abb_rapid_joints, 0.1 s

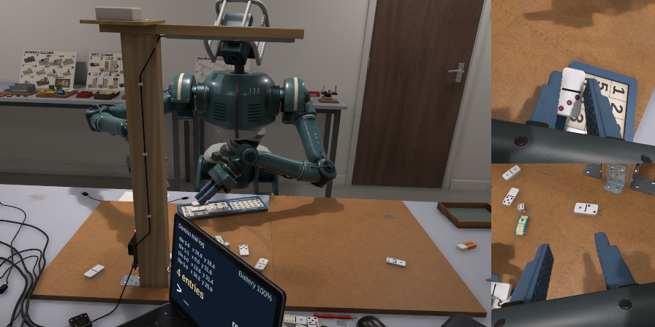R joints 58 66 -59 115 -108 46 9, 525 -209 153, 60 48 -64, 63 -78 0, 44. L joints 44 19 -61 110 -135 62 6, 431 -96 75, 31 -69 -65, -92 -40 0, 24. Torso joints 305. Base. Camera 1583 71 646, -93 -2 -36, -3 100 3
T_ROB_R: MoveAbsJ [57.9,66.2,-59.5,115.1,-107.8,46.0,8.5], vmax, fine, tool0;
T_ROB_R: g_MoveTo 44.2;
T_ROB_L: MoveAbsJ [43.9,19.1,-61.1,110.0,-134.6,61.8,6.0], vmax, fine, tool0;
T_ROB_L: g_MoveTo 24.2;
Set_torso [305.3];
Set_base [0.0,0.0,0.0];

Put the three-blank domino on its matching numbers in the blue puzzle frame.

T_ROB_L: MoveAbsJ [42.5,20.4,-62.6,110.9,-132.3,59.8,2.2], vmax, fine, tool0;
T_ROB_L: g_MoveTo 21.4;
Set_base [0.0,0.2,0.0];
